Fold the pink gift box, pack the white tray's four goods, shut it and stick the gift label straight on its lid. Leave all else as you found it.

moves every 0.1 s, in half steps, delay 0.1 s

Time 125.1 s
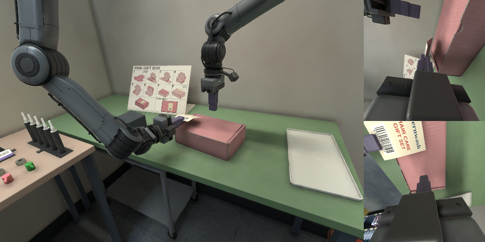C526 R527574418500600500561500580000e585470389 L497581416563504577497600497000e412515369

L593502467
L586502470
L552500481
L515500495
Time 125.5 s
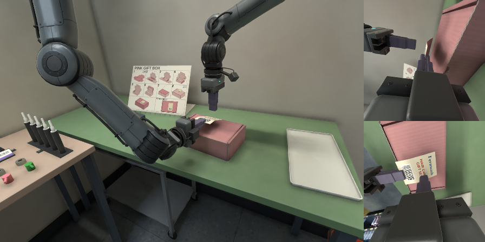C526 R527574418500600500561500580000e585470389 L518581408563504577498600497000e431515364

hold
hold
L501500498
hold
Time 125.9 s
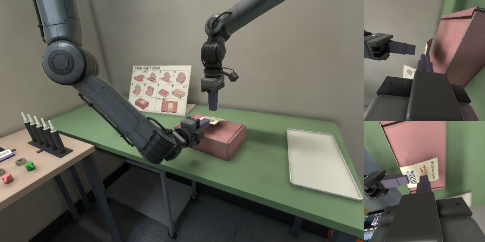C526 R527574418500600500561500580000e585470389 L520581408563504577497600497000e433515363

R504506505 L500504500
R514514516 L500512500496500502500
R519520522 L502516501495500504500
R519522522 L500518500495500504500
